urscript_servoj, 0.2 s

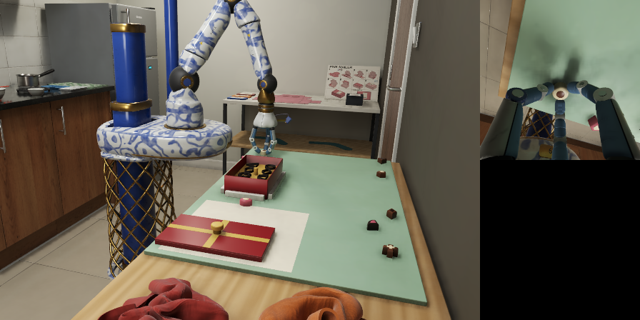R joints -36 26 -23 138 28 21 84, 354 81 31, -1 0 -100, -9 -100 0, 26, tips 0 -20 147, 19 11 146, -18 11 146. Torso joints 506. Base. Camera 670 -1344 424, -27 92 -29, 96 28 2
servoj([-0.6265, 0.4513, -0.3939, 2.4035, 0.4963, 0.3638, 1.4574])
rq_move(209)
set_thumb([0.000, -0.020, 0.147])
set_index([0.019, 0.011, 0.146])
set_middle([-0.018, 0.011, 0.146])
set_torso([0.506])
set_base([0.000, 0.000, 0.0000])

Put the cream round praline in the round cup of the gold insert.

rq_move(239)
set_thumb([0.000, -0.017, 0.147])
set_index([0.016, 0.009, 0.146])
set_middle([-0.015, 0.009, 0.146])
